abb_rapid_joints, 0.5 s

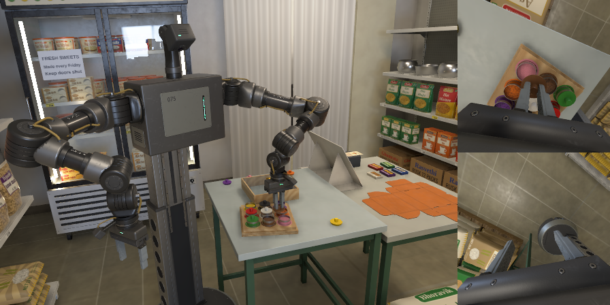R joints 92 58 -119 119 -65 -12 37, 401 -381 177, 0 0 -100, -93 -37 0, 80. L joints 75 42 -111 124 -69 -27 -27, 356 272 112, 1 0 -100, -27 -96 0, 15. Torso joints 924. Camera 1282 -640 786, -77 55 -31, 60 80 -5
T_ROB_R: MoveAbsJ [92.1,57.5,-119.0,119.4,-65.3,-11.9,37.3], vmax, fine, tool0;
T_ROB_R: g_MoveTo 80.3;
T_ROB_L: MoveAbsJ [74.6,42.3,-111.4,123.7,-68.7,-27.2,-27.0], vmax, fine, tool0;
T_ROB_L: g_MoveTo 15.3;
Set_torso [923.8];

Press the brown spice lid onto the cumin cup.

T_ROB_L: MoveAbsJ [70.7,35.7,-112.3,124.5,-70.0,-31.8,-19.1], vmax, fine, tool0;
T_ROB_L: g_MoveTo 0.0;
